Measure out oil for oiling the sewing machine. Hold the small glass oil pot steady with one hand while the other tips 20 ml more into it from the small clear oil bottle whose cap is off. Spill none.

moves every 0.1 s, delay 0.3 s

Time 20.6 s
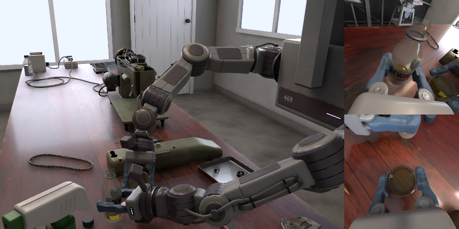C520 R479612417493577437401500511054e518540493 L464603396409521536536500593039e568565372

hold
hold
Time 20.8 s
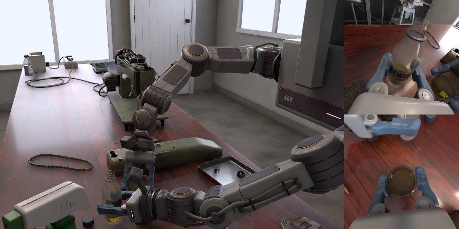C520 R479612417493577437401500511054e518540493 L464604396409520535536500593039e568566373

R500500500500500500518 L500501500500500500532
hold
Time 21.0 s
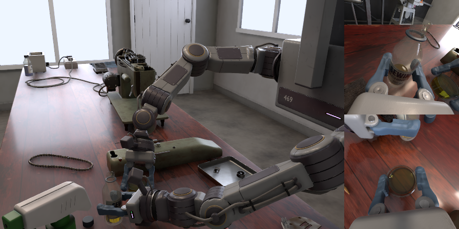C520 R479612417493577437401500511054e518540493 L464605396409520535536500593039e568566373

hold
hold
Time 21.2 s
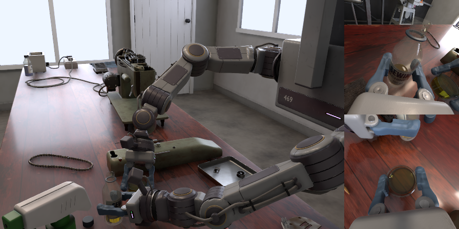C520 R479612417493577437401500511054e518540493 L464605396409520535536500593039e568566373

hold
hold
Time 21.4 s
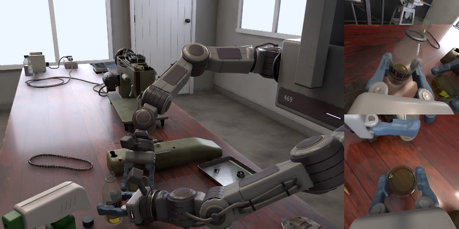C520 R479612417493577437401500511055e518540493 L464605396409520535536500593040e568566373

hold
hold
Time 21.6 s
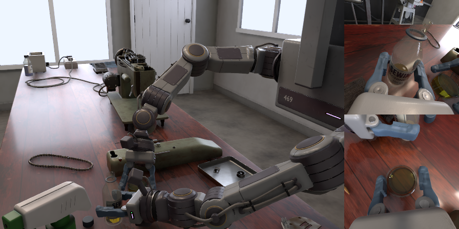C520 R479612417493577437401500511069e518540493 L464605396409520535536500593055e568566373

R500499501 L501499499
R500497502 L504499498
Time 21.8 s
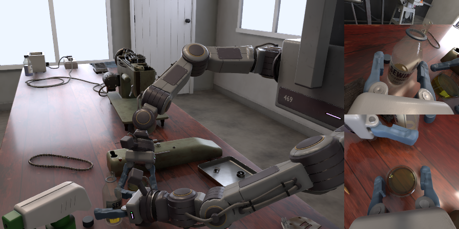C520 R479612417493577437401500511072e518540493 L464605396409520535536500593071e568566373

R500491507 L511497495
R501482513 L521493492
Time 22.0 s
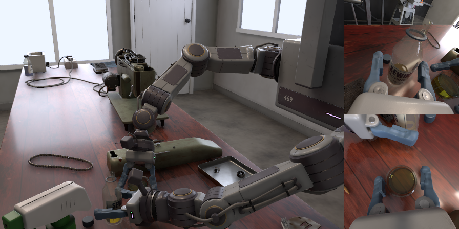C520 R479612417493577437401500511072e518540493 L464605396409520535536500593071e568566373

R502474520 L531487488
R503467524 L537481486
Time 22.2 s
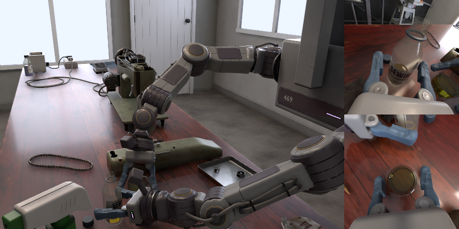C520 R479611417493577437401500511072e518540493 L464605395409520535536500593071e568566372

R503462526 L539475485
R503459525 L538469486
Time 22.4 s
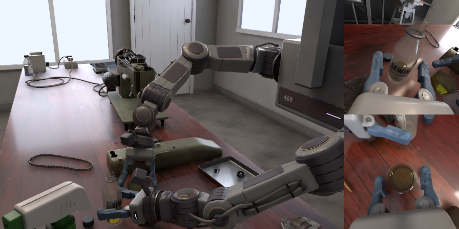C520 R479609418493577437401500511072e518538495 L466604394409520535536500593071e570564368

R503458523 L534465488
R503460520500500499500 L528463490
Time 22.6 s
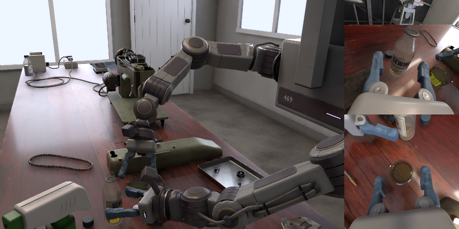C520 R479604422492577437401499511072e518535499 L472602392409521535536500593071e573560360

R502466516 L521466493
R501475511 L513474496
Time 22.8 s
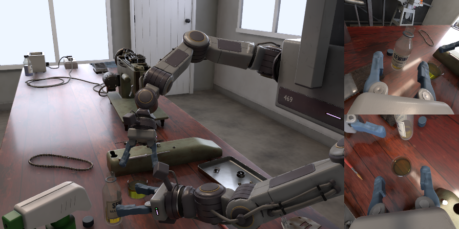C520 R479598426492577437401499511072e519530504 L478597390409521535536500593071e577555353

R501484506 L507484498
hold
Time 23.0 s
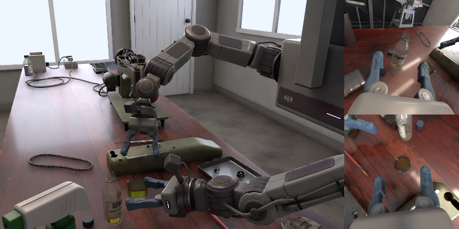C520 R480592430492577437401500511072e521526508 L483592388409521535536500593071e581550348

hold
hold
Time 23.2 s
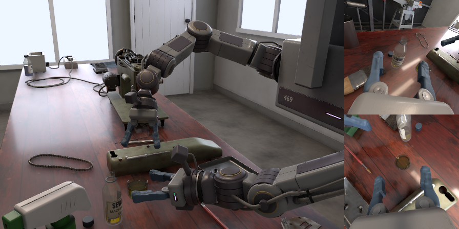C520 R480587432493577437401500511072e522523511 L486587387409521535536500593071e584546345

hold
hold
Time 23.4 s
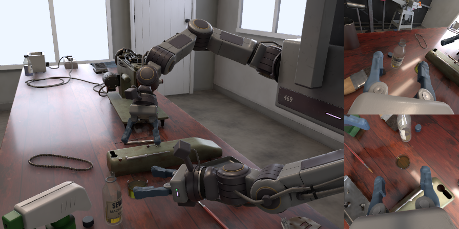C520 R480585432493577437401500511072e522523511 L486585387409520535536500593071e585545345

hold
hold
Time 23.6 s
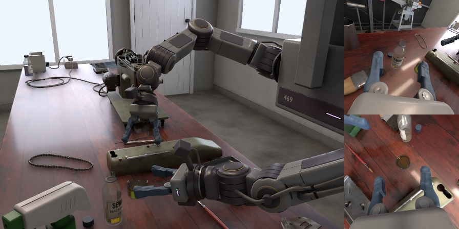C520 R480585432493577437401500511072e522522511 L486585387409520535536500593071e585545345

hold
hold
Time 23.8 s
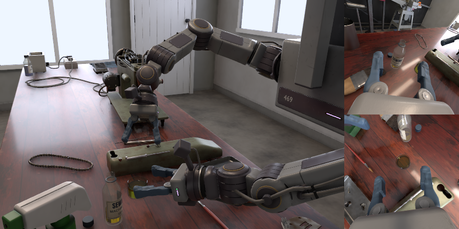C520 R480585432493577437401500511072e522522511 L486585387409520535536500593071e585545345

hold
hold
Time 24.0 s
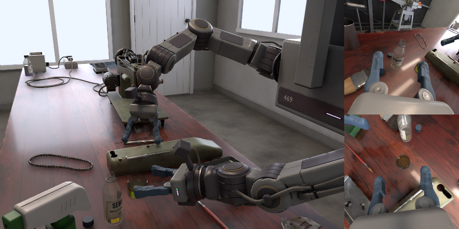C520 R480585432493577437401500511072e522522511 L486585387409520535536500593071e585545345

hold
hold
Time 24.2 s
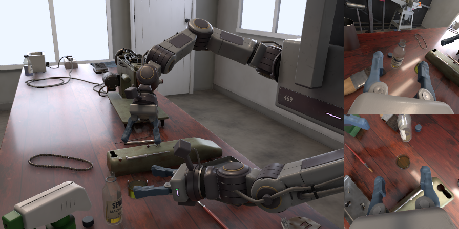C520 R480585432493577437401500511072e522522511 L486585387409520535536500593071e585545345

hold
hold
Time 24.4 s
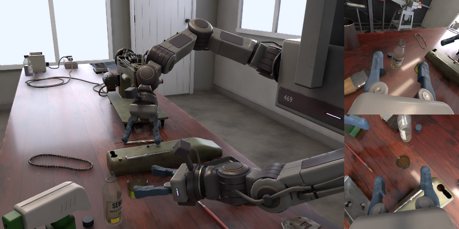C520 R480585432493577437401500511072e522522511 L486585387409520535536500593071e585545345

hold
hold
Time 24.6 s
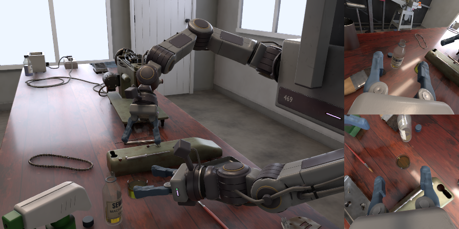C520 R480585432493577437401500511072e522522511 L486585387409520535536500593071e585545345

hold
hold
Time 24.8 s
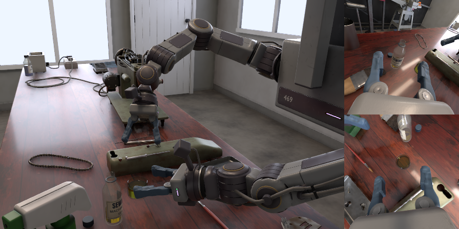C520 R480585432493577437401500511072e522522511 L486585387409520535536500593071e585545345

done
